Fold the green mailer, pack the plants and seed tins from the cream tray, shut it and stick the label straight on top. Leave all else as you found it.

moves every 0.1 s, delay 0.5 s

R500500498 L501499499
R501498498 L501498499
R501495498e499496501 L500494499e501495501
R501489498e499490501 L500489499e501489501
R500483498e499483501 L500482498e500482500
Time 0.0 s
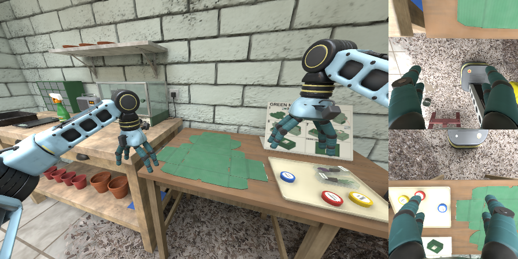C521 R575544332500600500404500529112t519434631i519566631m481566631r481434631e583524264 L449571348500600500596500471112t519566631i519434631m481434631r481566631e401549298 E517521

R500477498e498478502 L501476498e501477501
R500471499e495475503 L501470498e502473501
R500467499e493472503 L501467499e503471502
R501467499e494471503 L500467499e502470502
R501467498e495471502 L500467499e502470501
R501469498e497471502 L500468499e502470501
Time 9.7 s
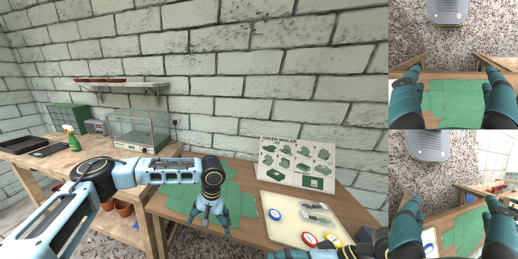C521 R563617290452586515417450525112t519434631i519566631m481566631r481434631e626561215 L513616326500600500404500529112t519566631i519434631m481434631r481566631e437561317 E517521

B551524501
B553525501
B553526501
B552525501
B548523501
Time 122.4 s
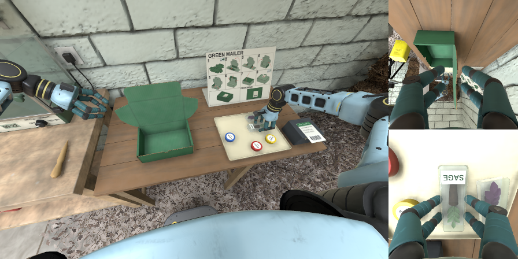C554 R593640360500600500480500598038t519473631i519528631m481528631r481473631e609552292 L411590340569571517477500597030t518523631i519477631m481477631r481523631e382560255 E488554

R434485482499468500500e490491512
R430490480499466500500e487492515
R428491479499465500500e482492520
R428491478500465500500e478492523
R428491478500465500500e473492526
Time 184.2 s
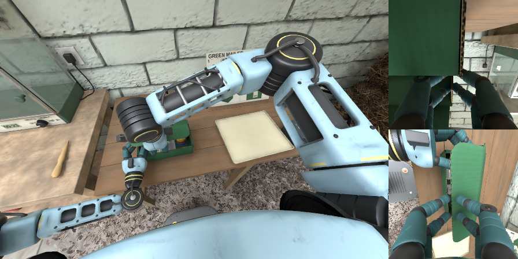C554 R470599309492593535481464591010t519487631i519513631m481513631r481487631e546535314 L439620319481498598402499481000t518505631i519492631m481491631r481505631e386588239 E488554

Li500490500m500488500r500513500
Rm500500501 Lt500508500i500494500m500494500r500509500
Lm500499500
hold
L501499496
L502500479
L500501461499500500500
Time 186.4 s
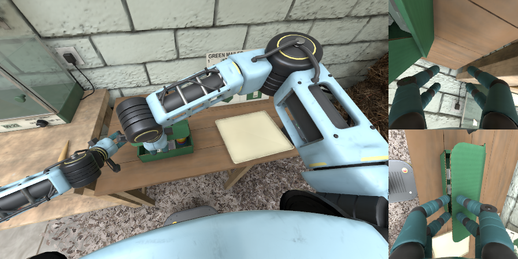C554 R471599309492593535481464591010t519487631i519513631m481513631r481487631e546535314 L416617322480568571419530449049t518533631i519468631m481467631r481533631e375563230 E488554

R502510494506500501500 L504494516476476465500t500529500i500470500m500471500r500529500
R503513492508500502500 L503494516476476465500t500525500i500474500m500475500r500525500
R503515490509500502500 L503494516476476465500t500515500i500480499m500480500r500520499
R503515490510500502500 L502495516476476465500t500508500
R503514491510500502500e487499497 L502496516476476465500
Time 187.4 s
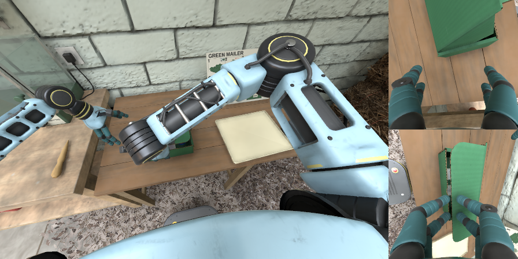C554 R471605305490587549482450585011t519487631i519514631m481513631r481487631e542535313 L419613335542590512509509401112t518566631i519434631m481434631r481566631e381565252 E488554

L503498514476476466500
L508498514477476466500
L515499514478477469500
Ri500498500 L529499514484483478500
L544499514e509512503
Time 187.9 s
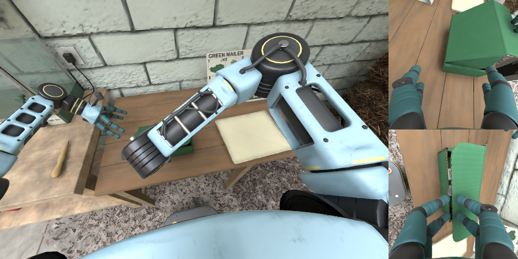C554 R471606305489586551482448584011t519487631i519514631m481513631r481487631e540535313 L420612340575566506533471410112t518566631i519434631m481434631r481566631e388571261 E488554

L558499514497496495500e508509504
L566499514e510508507
Ri500498499 L570499514e514508510
L570500511e516509511
L561508500e510511503
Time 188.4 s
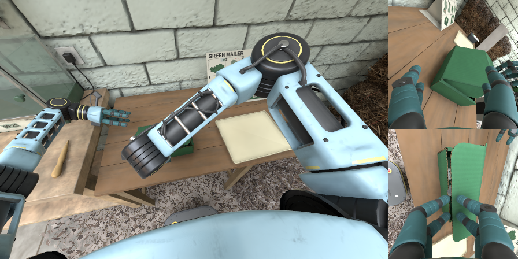C554 R472606305490586551482448584011t519487631i519513632m481513631r481487631e541535313 L430611347592537515537435434112t518566631i519434631m481434631r481566631e394577265 E488554

L549516487
L532519481
L518516481
L508510487
hold
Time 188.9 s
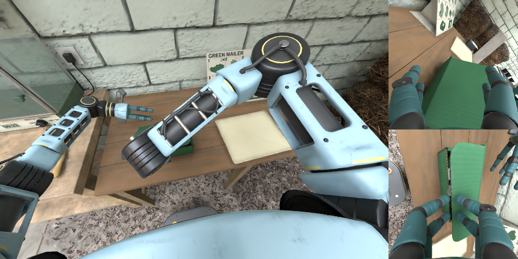C554 R471606305490586551482448584010t519487631i519513631m481513631r481487631e540535312 L453611352592536516537434434112t518566631i519434631m481434631r481566631e399581267 E488554

hold
Lm500501500
hold
Ri500501500
R501500499501500500500
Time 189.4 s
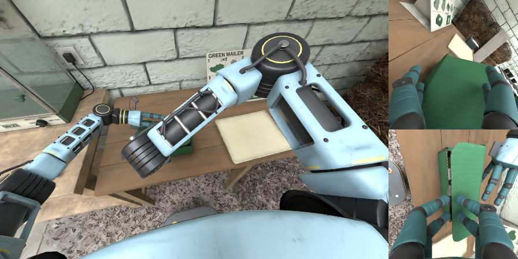C554 R471606305490586551482448584009t519487631i519512631m481513631r481487631e540535313 L461617347592536516537435434112t518566631i519434631m481433631r481566631e397584263 E488554

R501505499508500502500 Lm500502500
R501511499517500504500
R501516500523500505500
R500518500526500506500
R500518503526500506500i500501501e462507485
R499518506525500505500i500502501e465511486
R498520510518500504500e477518492
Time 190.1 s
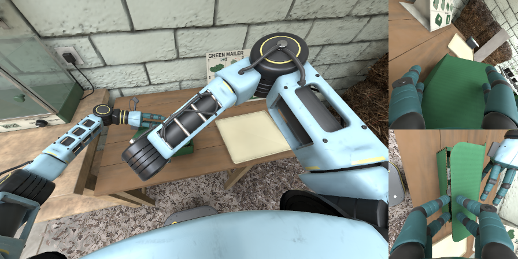C554 R471607305488582557483442580009t519487631i519512630m481513631r481487631e538535312 L461617346592536516537435433112t518566631i519434631m481434631r481566631e397584263 E488554

R498523514508500502500e494524501
R498524517497500499500t500501500i500503502 Lm500502501
R498523518489500497500 L501501499500500500500
R498517515487500497500 L502502496504502502500
R499512509489500498500 L503504493509505505500
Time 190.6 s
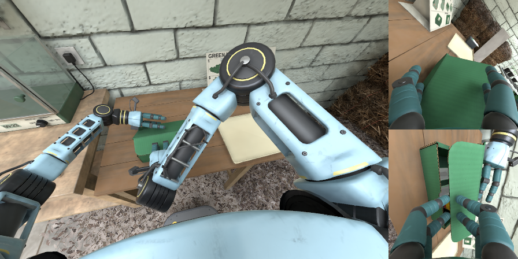C554 R471615308483556581489417555009t519486631i519512630m481513631r481486632e524539307 L461617347592536516537435433112t518566631i519434631m481433630r481566631e397584264 E488554

R501512503491500498500 L504506491514507507500m500502501
R501515499492500498500 L504507490516508508500
R502518497493500499500i500504502m500500501 L504507490516507508500
R502519496 L504507491515507507500m500503502
R502514497497500500500 L504505493511505505500
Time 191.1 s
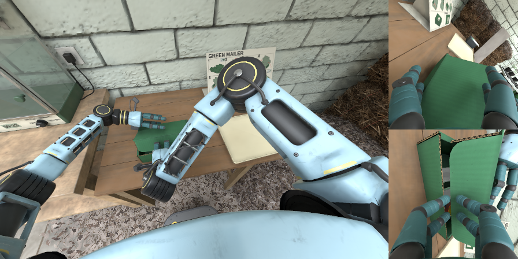C554 R470622312485565574487424564009t519487631i519512631m481513631r481487632e528544310 L462618346591538516537441428112t518566631i519434631m481434631r481566631e397585263 E488554

Ri500506502m500502501
hold
L501502497
Ri500505501m500501500 Lm500505502
hold
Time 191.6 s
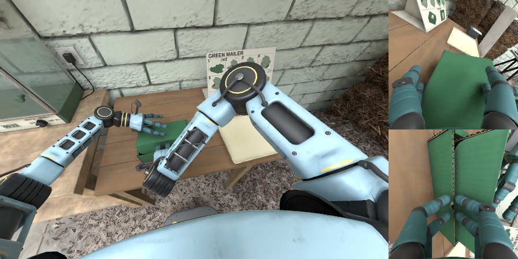C554 R470629311485570570486429568008t519487631i519511631m481512631r481487632e529548311 L463620343589543516535459416112t518566631i519434631m481433631r481566631e396585260 E488554

R501501500 L501502498m500506502
R502501495 L501503497503502501500
R504499491499500499500t500494500i500511500m500507500r500494499 L502504496505503502500m500506502
R508493490494500499500t500493500i500512500m500508500e508492503 L502506494508505503500m500506502
R512485492490500498500i500512500m500508500r500494500 L503507493511506504500r500501500
R515479494487500497500m500504500 L503508494513506505500
R516477496486500497500i500506501m500500499 L503508494514506505500
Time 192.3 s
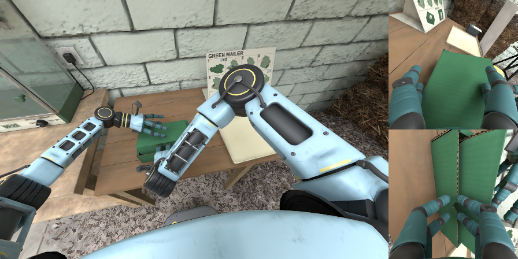C554 R470629311485570570486429569010t519487631i519514631m481514631r481487632e529548311 L463620343589543516535460415112t518566631i519434631m481433631r481565631e395585260 E488554

R512483497489500498500m500498500r500499500 L503508495513506504500
Ri500499500 L502507496512506504500r500499500
Ri500495500 L502507497511505503500
Ri500494499 L501506498510505503500m500503501
R501499499 L501504498r500498501
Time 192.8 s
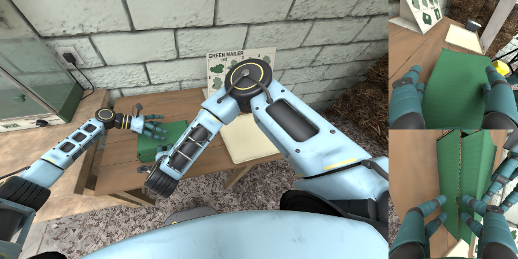C554 R474625308487577562484436575028t519480631i519524631m481522631r481481631e536544313 L463622341588545516531473409112t518566631i519434631m481435631r481567631e395586259 E488554

Ri500497500 L501499499m500502501
Ri500498500 L500483503500500500500e497491505
L496467506498499500500m500501500r500497501
L485462503503502504500m500499500r500499501
L472467494509507509500m500497499r500500499
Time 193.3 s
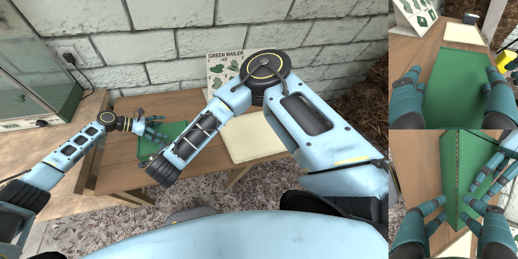C554 R476622307488582556483442580026t519480631i519522631m481520631r481480631e539542314 L463625340587547517525489404112t518566631i519434631m481436632r481567630e395587258 E488554

L459478486516512513500r500501500
L450485481520515516500
L445490478522517518500
L447492478521517517500
L461494484515512513500
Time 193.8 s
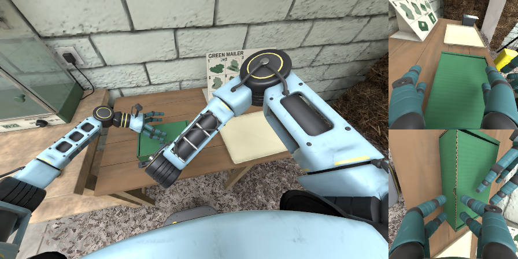C554 R476622307488582556483443580024t519480631i519520631m481520631r481480631e539542314 L459615341585550517523494403112t518566631i519434631m481436632r481565632e392582258 E488554

hold
hold
L498499498501502501500
hold
hold
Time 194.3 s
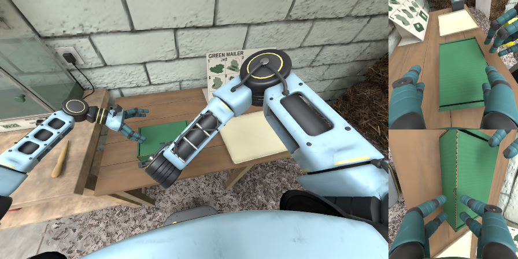C554 R476622307488582556483443580024t519480631i519520631m481520631r481480631e539542314 L441611334577562516503521402112t518566631i519434631m481434632r481566631e384576249 E488554

hold
R522495509498500500500 L501500500507508504500t500494500i500506500m500505500r500494500
R543491519496500499500e550485507 L502500501514516508500t500488500i500512500m500511500r500488500e502497508
R560488528494501499500e572479505 L502499502520523511500
R566487530493501499500e580479498 L503498503522526512500t500490499i500511499m500510499r500490499
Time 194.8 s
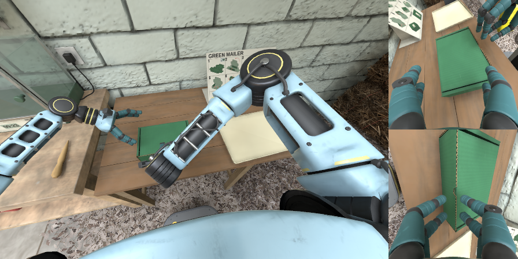C554 R476622307488582556483443580024t519480631i519520631m481520631r481480631e539542314 L437611333575564516498526403112t518566631i519434631m481434632r481566631e383575248 E488554

R568487531493501498500e584481490 L502498502523527512500t500490499i500511499m500510499r500490499
R567486530493500498500e587485481 L501499502523527512500t500489500i500511500m500510500r500490500
R567486531494500498500e586490473 L500499501523527512500t500488500i500512500m500511500r500489500
R567486530493500498500 L501499502523527512500t500488500i500513500m500512500r500488500
R567487529493500499500e583511457 L501498502523527512500t500488500i500512500m500511500r500489500
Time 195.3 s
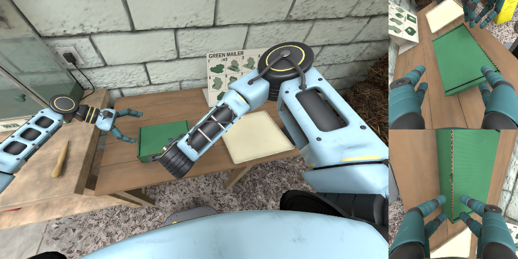C554 R491619314489585552482447583024t519480631i519520631m481520631r481480631e558537315 L437611333572569512475541412092t518554631i519446631m481445632r481555632e384574251 E488554

R568488527493500499500e578524451 L501499501522527512500t500488500i500512500m500511500r500489500
R569490523494501499500e570529446 L501499501522527512500t500488500i500512500m500512500r500489500
R571492519495501498500e561533442 L501499501521526511500t500488500i500512500m500512500r500488500
R571495512499501499500 L500499501516519508500t500488500i500512500m500512500r500488500
R572497506504501499500 Lt500489500i500512500m500513500r500487500
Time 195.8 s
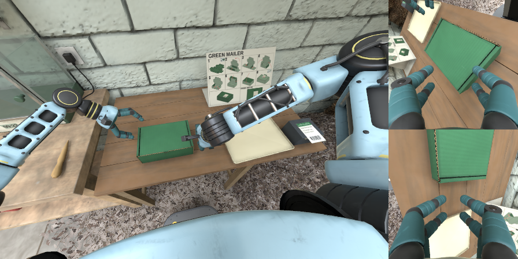C554 R517614327491590543481456588024t519480631i519520631m481520631r481480631e593533304 L437611334564576510439558445058t518537631i519462631m481460631r481540631e385573254 E488554

R574500499507501500500 Lt500495500i500505500m500512500r500488500
R575502494508501500500 Lt500496500i500505500m500506500r500494500
R575504490509501500500 Li500501499m500502499r500498499
R575505487509501500500 Lt500494499i500507498m500506498r500494498
R575505486509501500500e493529407 Lt500499500i500503500m500502500r500497500
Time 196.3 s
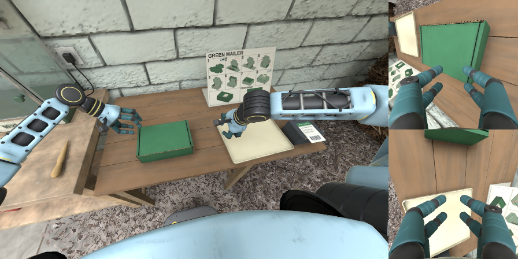C554 R542611334491592538481461590024t519480631i519520631m481520631r481480631e618546280 L436611335557581511421558481028t518521631i519477631m481475631r481526632e385573255 E488554

R576505485509501500500e484522415 Lt500497499i500504499m500505499r500494499
R576505485509501500500e479516426 Lt500502500i500500501m500500501r500500501
R575506485509501501500e478509439
R575506485509501501500e481498452
R575506485509501501500e485490463 Lm500499500
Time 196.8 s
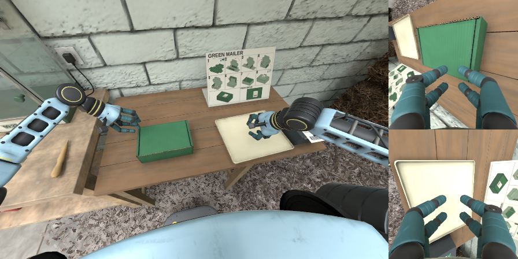C554 R570612332489587548483451585024t519480631i519520631m481520631r481480631e625561242 L436610335556582512420558483013t518513631i519484630m481484631r481516631e385573255 E488554

R575505485509501501500e490483474 Lr500501500
R575504485509501500500e491491481
R575504486509501500500e494497489
R574505486509501500500e496506496
R574506486509501501500
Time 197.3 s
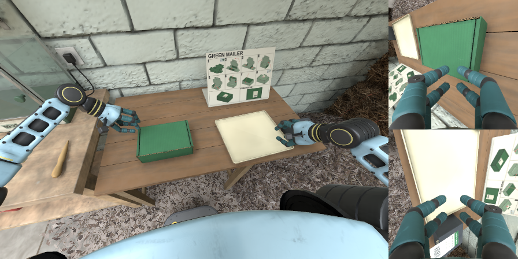C554 R600614327487580558484440579024t519480631i519520631m481520631r481480631e617564218 L436611336556582512420558483013t518515631i519485631m481485631r481514631e385573256 E488554

R570509487509500501500
R553522494507500501500
R534534502505500500500
R516531506
hold
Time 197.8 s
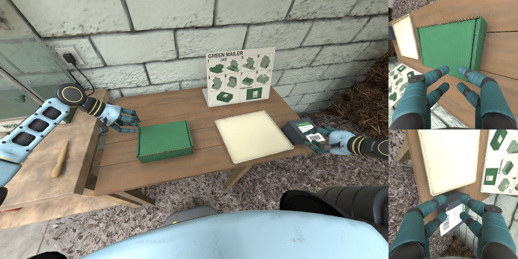C554 R630616322486573567486431571024t519480631i519520631m481520631r481480631e614564213 L436611336556582512420558483014t518515631i519485631m481485631r481515631e385573256 E488554

hold
hold
R499500499
hold
R499501500
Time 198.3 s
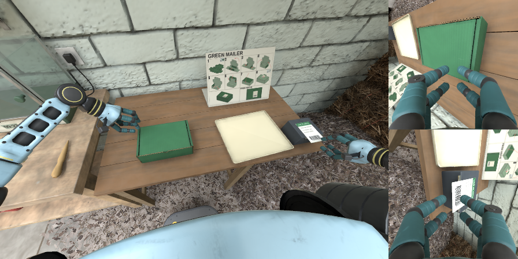C554 R647626321485567573487425565024t519480631i519520631m481520631r481480631e615573218 L436611336556582512420557483014t518515631i519485631m481485631r481515631e385573256 E488554

R498503506
R496506513
R495505517500501500500
R495503517
R496501511
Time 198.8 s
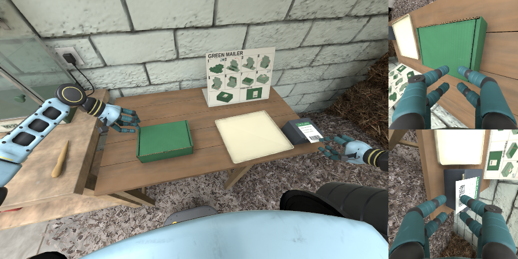C554 R648627322485567573487426565024t519480631i519520631m481520631r481480631e615573219 L436611336556582512420558483014t518515631i519485631m481485631r481515631e385573256 E488554

R498499506
hold
Rt500505500i500495500m500494500r500505500
hold
Ri500495500r500505500
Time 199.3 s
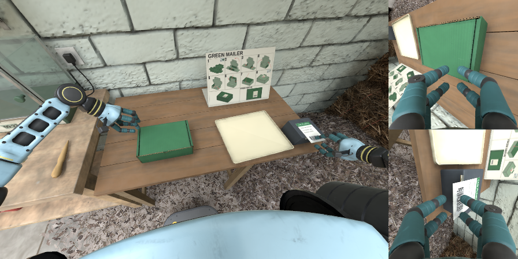C554 R646629327486567573487426566024t519480631i519520631m481520631r481480631e617573223 L436611336556582512420557483014t518515631i519485631m481485631r481515631e385573256 E488554

Rt500505500i500495500m500494500r500505500
Rt500505500i500495500m500494500r500505500
Rt500505500i500495500m500494500r500505500
Rt500505500i500495500m500494500r500505500
Rt500505500i500495500m500499499r500505500
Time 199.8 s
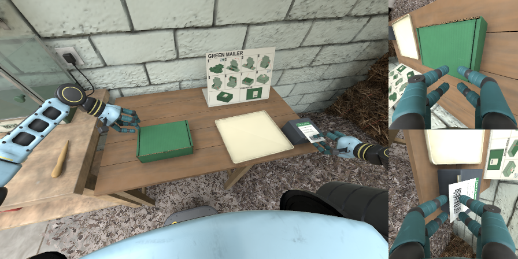C554 R646629328486567573487426566016t519484631i519517631m481516631r481483631e617573223 L436611336556582512420558483014t518515631i519485631m481485631r481515631e385573256 E488554

Rt500505500i500499500r500505500
Rt500506500r500506500
R499500500t500504498i500493497m500491497r500505498
Rt500509495i500482492m500482493r500513493
Rt500513492i500474486m500474487r500520488
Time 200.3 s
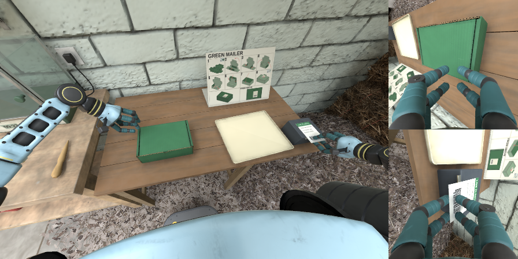C554 R646629328486567573487426566005t519490631i519511631m481511632r481489631e617573223 L436611336556582512420558483014t518515631i519485631m481485631r481515631e385573256 E488554

Rt500515491i500474485m500475486r500521487
Rt500514493i500475486m500476487r500520488
hold
Rt500512494m500477488
hold
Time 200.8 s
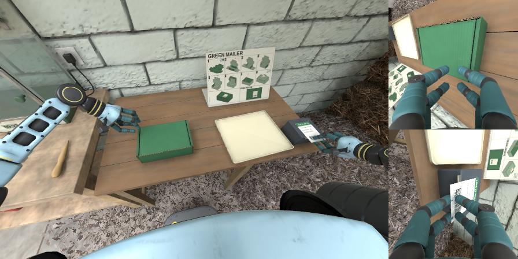C554 R646628328486567573487425565000t519493630i519509631m481509631r481494631e617573223 L436611336556582512420558483014t518515631i519485631m481485631r481515631e385573256 E488554

hold
R500496495
R501488492
R501474492497499499500
R501460492495500499500
R500448494495500499500i500479488m500479488
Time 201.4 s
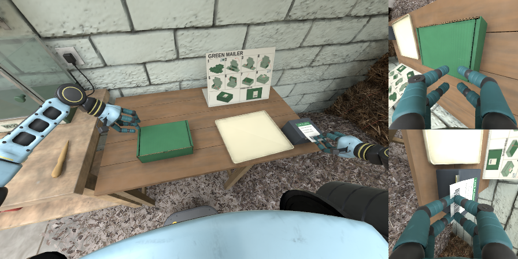C554 R646628328486566574487425565000t519495630i519508630m481508630r481495630e617573223 L436611336556582512420558483014t518515631i519485631m481485631r481515631e385573256 E488554

R496446499494500499500
R488452504494500499500
R477460505494499499500
R460472505494499499500e501482496
R446482505494499499500e500485495
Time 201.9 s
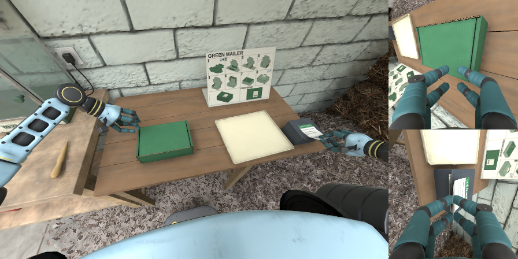C554 R646615326486570570487428568000t519495630i519506630m481506630r481495630e618567221 L436611336556582512420558483014t518515631i519485631m481485631r481515631e385573256 E488554

R435490505493500499500
R429495506493500499500
R426497507493499499500
R425498507493499499500e508486516
R426499507493499499500e509491523 Le501502500
